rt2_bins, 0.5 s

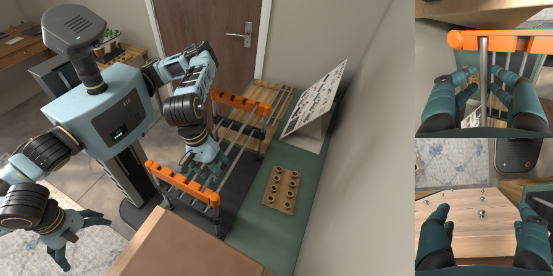R 302 -342 254, 0 0 -100, 0 100 0, 112, tips 19 -66 131, 19 66 131, -19 66 131, -19 -66 131. L 515 -21 326, 26 4 -97, -97 -4 -26, 20, tips 19 18 131, 19 -18 131, -19 -18 132, -19 18 131. Base. Camera 707 -274 835, -41 52 -75, 83 55 -7

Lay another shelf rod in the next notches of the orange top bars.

0 128 128 128 128 128 128 0 128 128 128 128 128 128 128 128 128 128 128 128 121 159 188 128 128 128 210 128 128 128 128 128 128 128 129 128 128 128 128 128 128 128
